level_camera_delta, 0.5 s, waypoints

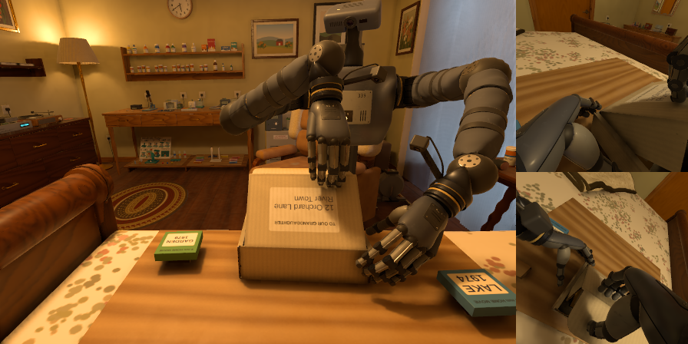R 145 180 517, 2 98 18, -7 18 -98, 50, tips 15 15 125, 21 80 126, 4 79 125, -12 80 122, -27 82 110. L 197 297 432, -64 70 31, 44 0 90, 96, tips 15 12 123, 21 -106 124, 4 -106 125, -13 -107 122, -29 -104 102. Base. Camera 362, -1 32 95, 100 2 0

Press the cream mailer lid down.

R500500500500500500499t500500499i500500500m500500499r500500500l500499500 L499501500499499499500t500500500i500500500m500500500r500500500 B500500500
